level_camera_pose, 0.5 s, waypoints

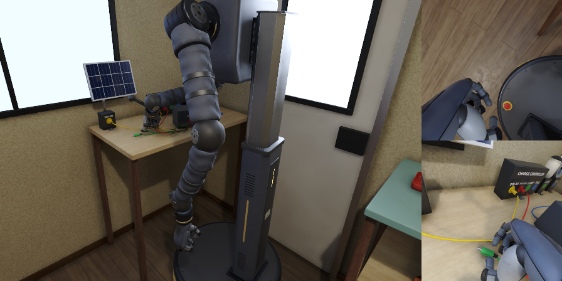R -314 509 1264, -34 94 3, 9 0 100, 12, tips 17 28 106, 18 66 108, 6 44 74, -10 40 66, -21 39 60. L -36 786 798, 61 74 28, 63 -66 41, 10, tips 17 -29 106, 17 -65 108, 6 -43 74, -10 -40 66, -21 -39 60. Base. Camera 1319, 1 40 92, 100 -3 0
R421627566466594503509500600012t500500500i500500500m500500500r500500500l500500500 L491696449561574528563434541010t500500500i500500500m500500500r500500500l500500500 B500500500

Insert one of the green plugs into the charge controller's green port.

R421631566466594503508500600011t500501500i500499500r500500501 L491696449560575528562434542010
